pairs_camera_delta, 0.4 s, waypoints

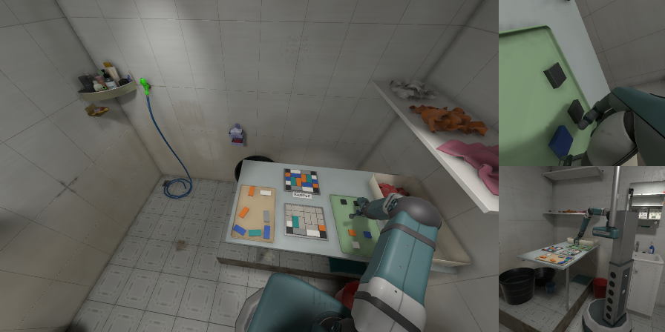R 656 260 967, 42 66 63, 19 -74 65, 27, tips 15 18 125, 15 76 125, 6 44 74. Base. Camera 1790, 0 -67 -74

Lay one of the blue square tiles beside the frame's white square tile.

position x=+0 y=+13 z=+15 rotation rx=+0.1 ry=-0.1 rz=+0.0 grip=-9 thumb thumb_x=+0 thumb_y=+7 thumb_z=+0 index index_x=+0 index_y=-7 index_z=+0 middle middle_x=+0 middle_y=+0 middle_z=+0 | base forward=+0 left=+0 turn_left=+0.0
